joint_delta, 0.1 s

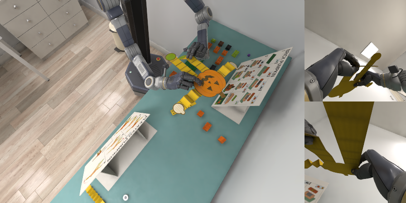R joints -5 43 8 57 122 -46 -105, 714 -52 334, 72 69 -6, 10 -1 100, 0, tips 15 40 124, 24 48 125, 9 52 124, -9 40 60, -20 38 54. L joints 32 49 -78 66 22 63 27, 569 0 317, 49 -85 19, 23 -9 -97, 0, tips 15 -44 124, 23 -53 125, 7 -52 125, -10 -40 63, -21 -39 57. Torso joints 555. Base. Camera 910 -362 920, -35 14 -93, 47 88 -4

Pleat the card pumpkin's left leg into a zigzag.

Rt504530485i494483491m497489493r500500500l501500500 L498505502498506494512500t504469484i497514494m498516491r500500497l501500497 B500500500
